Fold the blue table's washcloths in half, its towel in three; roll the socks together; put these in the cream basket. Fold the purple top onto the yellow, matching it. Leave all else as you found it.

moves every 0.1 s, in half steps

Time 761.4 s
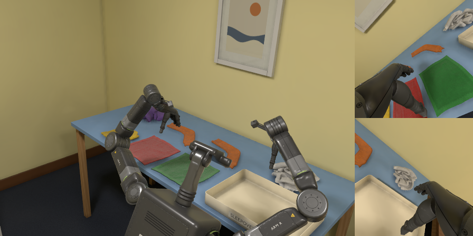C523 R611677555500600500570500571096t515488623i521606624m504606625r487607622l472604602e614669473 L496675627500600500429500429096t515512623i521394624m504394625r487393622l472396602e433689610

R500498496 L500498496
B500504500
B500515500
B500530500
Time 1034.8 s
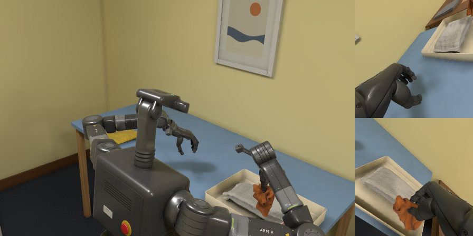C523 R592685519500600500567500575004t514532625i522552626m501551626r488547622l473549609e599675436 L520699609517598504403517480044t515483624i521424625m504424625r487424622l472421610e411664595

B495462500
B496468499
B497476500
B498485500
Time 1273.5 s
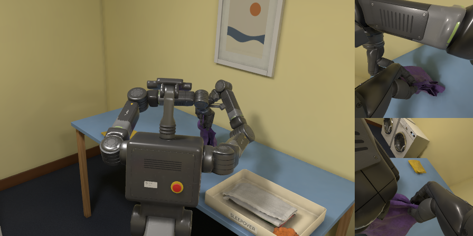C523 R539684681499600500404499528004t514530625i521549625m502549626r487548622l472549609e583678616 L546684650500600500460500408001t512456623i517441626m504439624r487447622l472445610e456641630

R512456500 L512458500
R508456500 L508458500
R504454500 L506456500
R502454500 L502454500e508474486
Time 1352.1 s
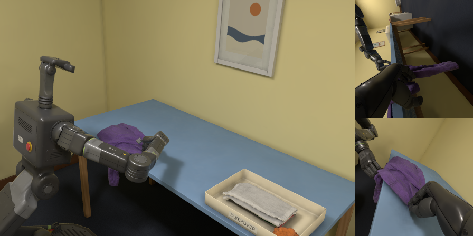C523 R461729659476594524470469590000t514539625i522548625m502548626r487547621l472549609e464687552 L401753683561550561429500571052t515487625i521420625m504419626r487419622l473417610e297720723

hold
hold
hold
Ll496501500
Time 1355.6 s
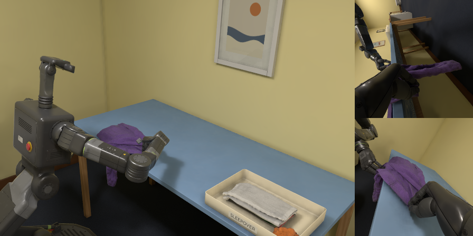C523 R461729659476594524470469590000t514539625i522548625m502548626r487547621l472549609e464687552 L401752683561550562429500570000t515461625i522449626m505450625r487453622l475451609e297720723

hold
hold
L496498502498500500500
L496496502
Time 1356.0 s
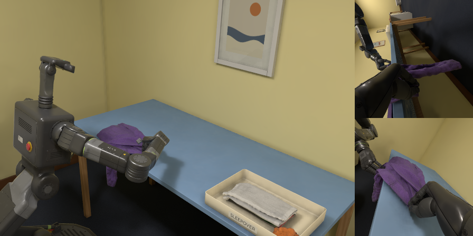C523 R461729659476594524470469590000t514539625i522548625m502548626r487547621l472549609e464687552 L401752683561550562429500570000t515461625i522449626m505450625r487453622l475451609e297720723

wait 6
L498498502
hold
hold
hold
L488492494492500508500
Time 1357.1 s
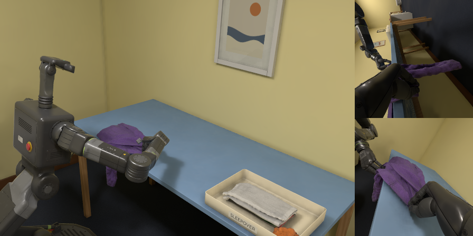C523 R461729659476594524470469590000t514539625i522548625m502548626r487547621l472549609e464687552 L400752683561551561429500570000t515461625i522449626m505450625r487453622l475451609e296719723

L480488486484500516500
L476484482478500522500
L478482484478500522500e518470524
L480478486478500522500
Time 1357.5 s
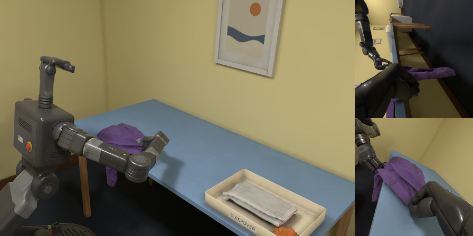C523 R461729659476594524470469590000t514539625i522548625m502548626r487547621l472549609e464687552 L396750680553567553429500570000t515461625i522449626m505450625r487453622l472451609e299715726

L484476490478500522500
L488472494478500522500
L490468496478500522500
L492464498478500522500
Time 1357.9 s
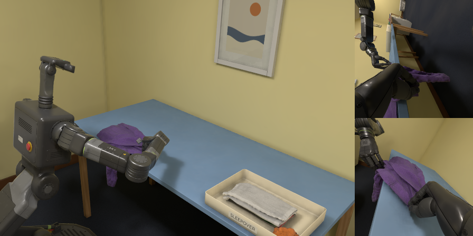C523 R461729659476594524470469590000t514539625i522548625m502548626r487547621l472549609e464687552 L394745678541581542429500570000t515461625i522449626m505450625r487453622l472451609e303708731

L492458498478500522500
L494454500478500520500
L494454502480500520500
L496468502486500514500
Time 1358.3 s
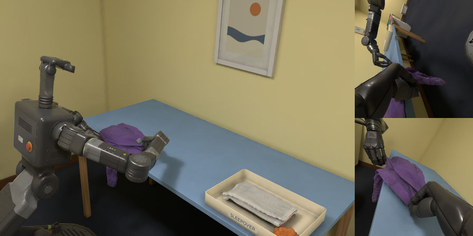C523 R461729659476594524470469590000t514539625i522548625m502548626r487547621l472549609e464687552 L392737678530591530429500571000t515461625i522449626m505450625r487453622l472451609e306699736

L498486500
hold
hold
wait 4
L496500498
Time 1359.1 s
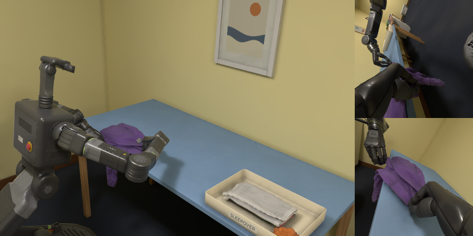C523 R461729659476594524470469590000t514539625i522548625m502548626r487547621l472549609e464687552 L392736678528592528429500571000t515461625i522449626m505450625r487453622l472451609e307697736

hold
hold
hold
L502468506492498506500
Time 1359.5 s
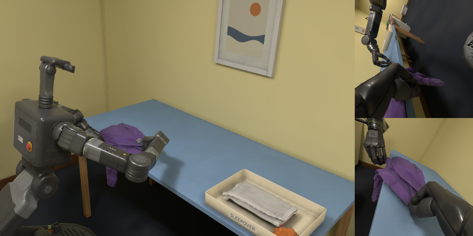C523 R461729659476594524470469590000t514539625i522548625m502548626r487547621l472549609e464687552 L392736678528592528429500571000t515461625i522449626m505450625r487453622l472451609e307697736

L506438510484498514500
L512420516480496518500e522434518
L512422516480496520500
L512424520480496520500
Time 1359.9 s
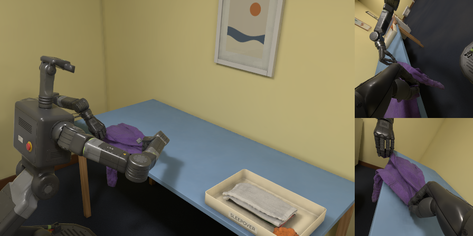C523 R461729659476594524470469590000t514539625i522548625m502548626r487547621l472549609e464687552 L394722681516597516427500569000t515461625i522449626m505450625r487453622l472451609e310687739

L512426520480498518500
L514428522482498514500
L516428524488498510500
L518428528492498506500
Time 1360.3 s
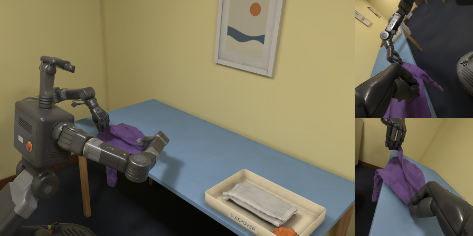C523 R461729659476594524470469590000t514539625i522548625m502548626r487547621l472549609e464687552 L397708685506600506426501568000t515461625i522449626m505450625r487453622l472451609e314679740

L520426532496498506500
L524428538496496506500
L526434540496496504500
L526442544494498504500
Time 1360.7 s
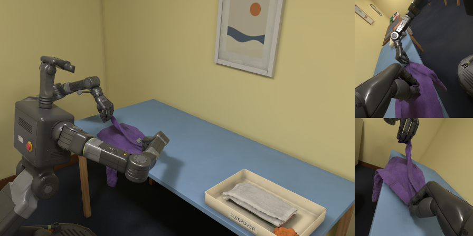C523 R461729659476594524470469590000t514539625i522548625m502548626r487547621l472549609e464687552 L402694692503600503425500566000t515461625i522449626m505450625r487453622l472451609e318673740

L526450546494498504500e522474498
L528462550496496504500
L530472554
L534478562500496500500
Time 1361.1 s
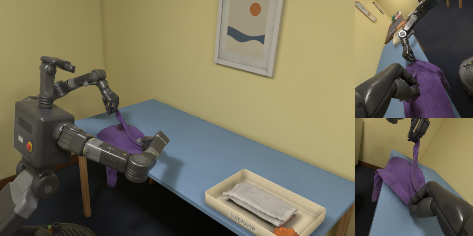C523 R461729659476594524470469590000t514539625i522548625m502548626r487547621l472549609e464687552 L408687703501600500424501565000t515461625i522449626m505450625r487453622l472451609e322669740

L538480570500496500500
L536484578500494500500
L532486578502494500500
L524488574502494500500
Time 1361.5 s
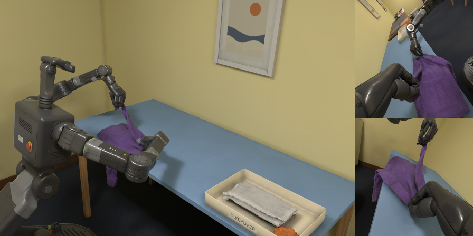C523 R461729659476594524470469590000t514539625i522548625m502548626r487547621l472549609e464687552 L415684718500600500421500562000t515461625i522449626m505450625r487453622l472451609e327668739

L514490568e512486496
L496496558500496498500
L482502548500496498500
L470514542500496500500
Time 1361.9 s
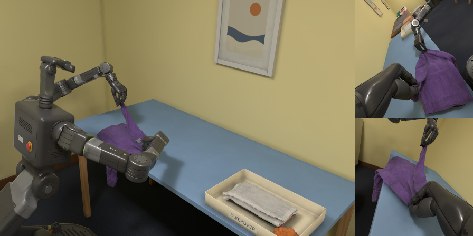C523 R461729659476594524470469590000t514539625i522548625m502548626r487547621l472549609e464687552 L415684729501600500420501560000t515461625i522449626m505450625r487453622l472451609e327667739

L466528540502496500500
L464544542
L464552544500496500500
L462562546
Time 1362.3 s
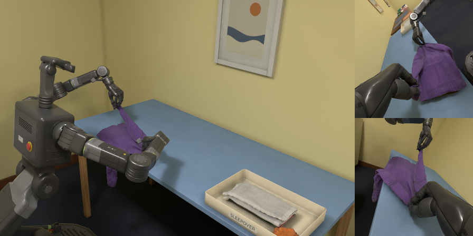C523 R461729659476594524470469590000t514539625i522548625m502548626r487547621l472549609e464687552 L408694738500600500418500558000t515461625i522449626m505450625r487453622l472451609e320672740

L462562544
L472542528
hold
L498498500
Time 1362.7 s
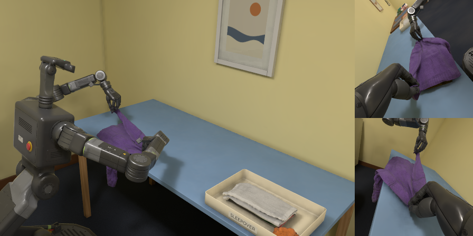C523 R461729659476594524470469590000t514539625i522548625m502548626r487547621l472549609e464687552 L404701743500600500418500558000t515461625i522449626m505450625r487453622l472451609e315676740

L500496498502498500500
hold
L498498500
hold
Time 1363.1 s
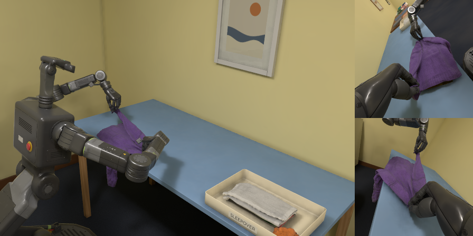C523 R461729659476594524470469590000t514539625i522548625m502548626r487547621l472549609e464687552 L404701743500600500418500557000t515461625i522449626m505450625r487453622l472451609e315676740

hold
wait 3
L504510490500498500500
L510522482500496500500e500506500
L514530476500494500500e500508500
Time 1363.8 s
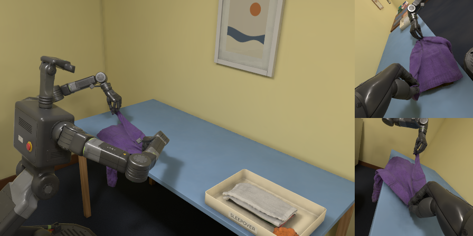C523 R461729659476594524470469590000t514539625i522548625m502548626r487547621l472549609e464687552 L405704741500600500417500555000t515461625i522449626m505450625r487453622l472451609e315677740

L514530476500494500500
L514530476500494500500
L514530476500494500500
L514528476500492500500
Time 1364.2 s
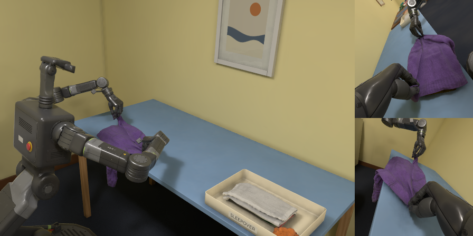C523 R461729659476594524470469590000t514539625i522548625m502548626r487547621l472549609e464687552 L409710736500600500414500552000t515461625i522449626m505450625r487453622l472451609e315679740

L514528476500492498500
L512530474500492498500
L512528474500494500500
L512528474500494500500
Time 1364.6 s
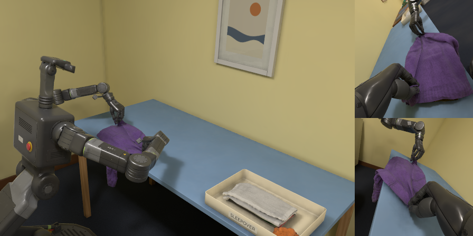C523 R461729659476594524470469590000t514539625i522548625m502548626r487547621l472549609e464687552 L411716731500600500412500548000t515461625i522449626m505450625r487453622l472451609e316682740

L512526476500494500500
L506518484
hold
hold
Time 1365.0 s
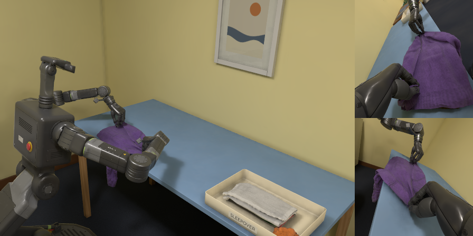C523 R461729659476594524470469590000t514539625i522548625m502548626r487547621l472549609e464687552 L413720729500600500411500546000t515461625i522449626m505450625r487453622l472451609e316684739

hold
L498498500500498500500
hold
Lt503470486i498517492m500506496r500498500l500498500
Lt501487494i499502499m499496499r500493500l498491501
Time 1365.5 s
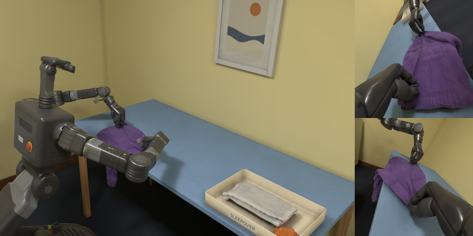C523 R461729659476594524470469590000t514539625i522548625m502548626r487547621l472549609e464687552 L413720729500600500411500545000t514461625i520448626m505450625r487452622l472450609e316684739

Lt501508499i500489500m499483501r499483500l499481501
Lt501516499i502484499m500486500r500480501l500480500
Lt501519501i501483500m500487500r501487500
Lt500512501i500489500m500492500r501491500l501493499
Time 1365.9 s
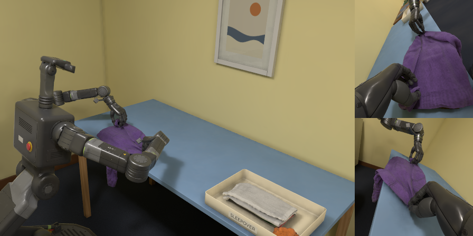C523 R461729659476594524470469590000t514539625i522548625m502548626r487547621l472549609e464687552 L413720729500600500411500545028t515475624i521431626m504433625r488433622l472429609e316684739

Lt500504500i500496499m500495500
Li500500499m500498500
Lt500499500
hold
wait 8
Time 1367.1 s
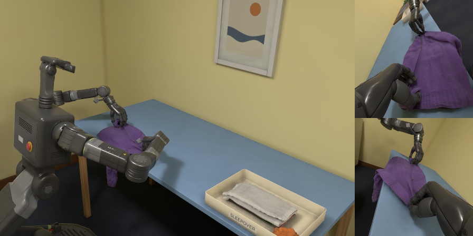C523 R461729659476594524470469590000t514539625i522548625m502548626r487547621l472549609e464687552 L413720729500600500411500545031t515476624i521430625m504430625r488429622l472427609e316684739

L496466496500498498500
L494436492498496498500
L498428490500494500500e504464504
L504444490500492500500
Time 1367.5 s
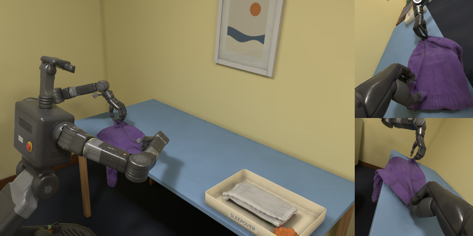C523 R461728659476594524470469590000t514539625i522548625m502548626r487547621l472549609e464687552 L413709728500600500409500542031t515476624i521430625m504430625r488429622l472427609e316680740

L520456486500492500500
L536462482498490500500
L554468478500490500500
L566472472500490500500
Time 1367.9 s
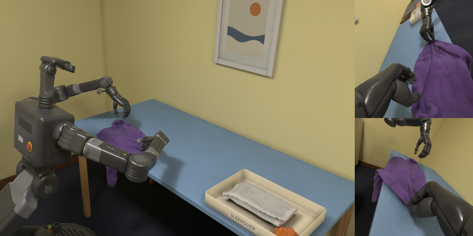C523 R461729659476594524470469590000t514539625i522548625m502548626r487547621l472549609e464687552 L421703724500600500407500536031t515476624i521430625m504430625r488429622l472427609e323676740

L574476468500490500500
L578478466500488500500
L578482466500488500500e574478476
L576486466500490498500e572478472
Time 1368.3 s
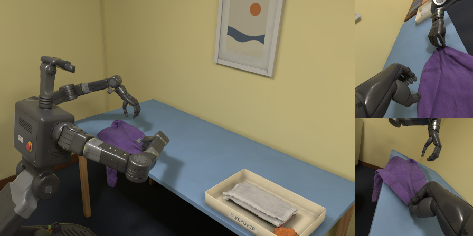C523 R461729659476594524470469590000t514539625i522548625m502548626r487547621l472549609e464687552 L437699717499600499404500529031t515476624i521430625m504430625r488429622l472427609e339672736

L570492468502490498500
L564498468502488498500
L558506468500486498500
L558510468500486498500
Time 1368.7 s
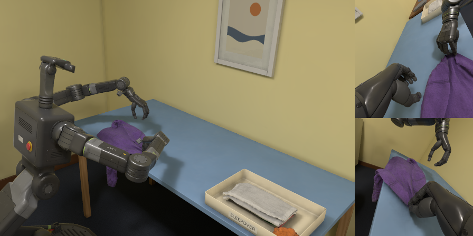C523 R461729659475594524470469590000t514539625i522548625m502548626r487547621l472549609e464687552 L450699711500600499402500520031t515476624i521430625m504430625r488429622l472427609e351669730

L558514468500486500500
L560518466500486500500
L560524464500486498500
L554528466500488498500
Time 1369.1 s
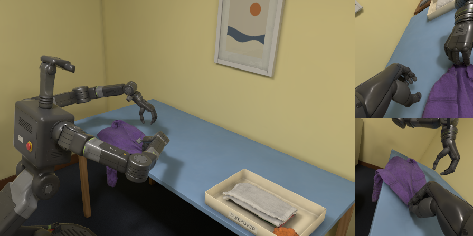C523 R461729659476594524470469590000t514539625i522548625m502548626r487547621l472549609e464687552 L463704704500600499401500511031t515476624i521430625m504430625r488429622l472427609e362670722

L532518478
L510506492502496498500
Le502492500
L496496502500500500500
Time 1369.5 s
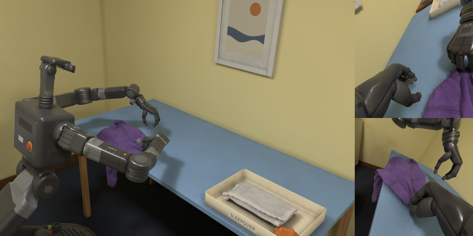C523 R461729659476594524470469590000t514539625i522548625m502548626r487547621l472549609e464687552 L466706702500600500400500508031t515476624i521430625m504430625r488429622l472427609e365670719

hold
L498498498
hold
hold
hold
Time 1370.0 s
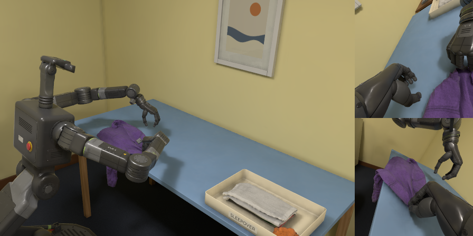C523 R461729659476594524470469590000t514539625i522548625m502548626r487547621l472549609e464687552 L466706702500600500400500509031t515476624i521430625m504430625r488429622l472427609e366670719

hold
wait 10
L480502478502490492500
L464506454502478486500
L454512442502474482500
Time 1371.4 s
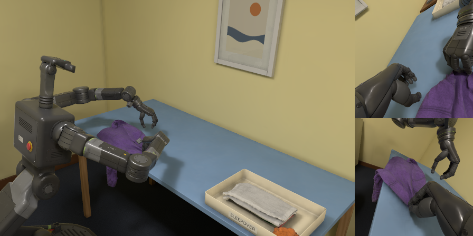C523 R461729659475594524470469590000t514539625i522548625m502548626r487547621l472549609e464687552 L462707697506600501400506500031t515476624i521430625m504430625r488429622l472427609e362670722

L458518446502474482500
L464526452502474482500
L470528456500472482500
L476532462500472482500
